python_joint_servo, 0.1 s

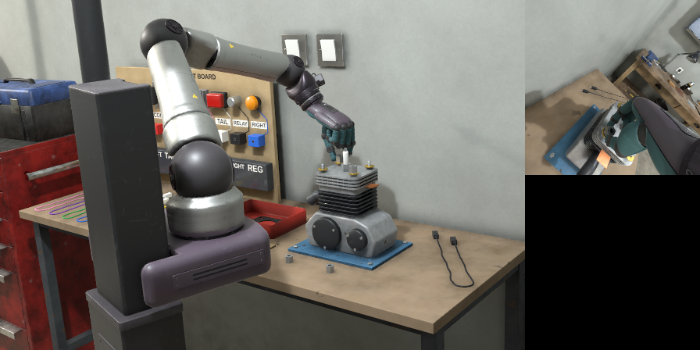R joints -74 52 -63 85 8 64 84, 533 205 1017, 0 0 -100, 45 -89 0, 3, tips 12 34 124, 18 59 125, 7 45 63, -10 43 56, -22 42 51. Torso joints 696. Base. Camera -523 -1169 1451, 50 82 -26, 84 -54 -7
arm.servo_j([-1.298, 0.901, -1.105, 1.481, 0.143, 1.111, 1.462])
arm.gripper.move(0.003)
arm.move_thumb(0.012, 0.034, 0.124)
arm.move_index(0.018, 0.059, 0.125)
arm.move_middle(0.007, 0.045, 0.063)
arm.move_ring(-0.010, 0.043, 0.056)
arm.move_little(-0.022, 0.042, 0.051)
torso.move(0.696)
base.move(0.000, 0.000, 0.000)

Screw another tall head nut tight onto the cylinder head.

arm.servo_j([-1.297, 0.899, -1.107, 1.480, 0.148, 1.118, 1.470])
arm.gripper.move(0.000)
arm.move_thumb(0.026, 0.060, 0.113)
arm.move_index(0.020, 0.036, 0.115)
arm.move_ring(-0.010, 0.043, 0.055)
arm.move_little(-0.021, 0.041, 0.051)
